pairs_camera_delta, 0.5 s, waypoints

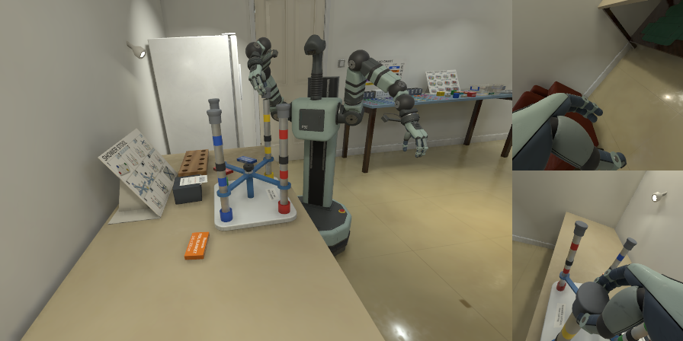R 36 -317 996, 42 88 21, -38 38 -84, 29, tips 12 18 104, 21 60 105, 5 59 105, -9 36 47. L 624 -75 991, 6 91 40, -21 -38 90, 57, tips 13 -4 104, 20 -74 105, 5 -74 105, -8 -34 55. Base. Camera 521, -5 -92 -40

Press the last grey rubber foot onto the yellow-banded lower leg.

R: position x=+0 y=+10 z=+5 rotation rx=-0.1 ry=+0.0 rz=+0.0 grip=-15 thumb thumb_x=+2 thumb_y=+11 thumb_z=-2 index index_x=-1 index_y=-6 index_z=-1 middle middle_x=+0 middle_y=-5 middle_z=-2 ring ring_x=+0 ring_y=+0 ring_z=+0 | L: position x=+0 y=+0 z=+0 rotation rx=+0.0 ry=+0.0 rz=-0.1 grip=+1 thumb thumb_x=+0 thumb_y=-1 thumb_z=+0 index index_x=+1 index_y=+0 index_z=+0 middle middle_x=+0 middle_y=+0 middle_z=+0 ring ring_x=+0 ring_y=+0 ring_z=+0 | base forward=+0 left=+0 turn_left=+0.0
